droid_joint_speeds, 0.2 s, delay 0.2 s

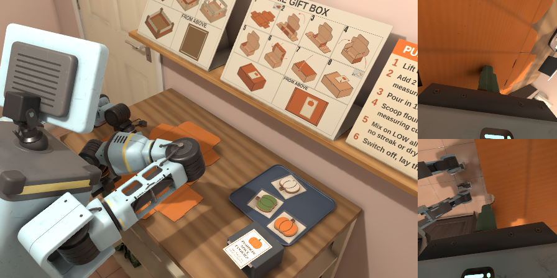R joints 131 11 -99 133 91 -82 31, 285 -22 862, 5 -5 -100, 100 0 5, 0. L joints 108 35 -79 110 91 -62 71, 473 10 875, 1 -59 -81, -1 -81 59, 0. Torso joints 346. Base. Camera -115 -842 1815, 58 52 -63, 67 -74 0

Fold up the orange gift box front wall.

[0.25, 0.11, 0.12, 0.01, 0.11, -0.08, -0.08, 1.00, -0.01, 0.00, 0.00, 0.00, 0.00, 0.00, 0.00, 1.00, 0.002, 0.000, 0.000, 0.00]
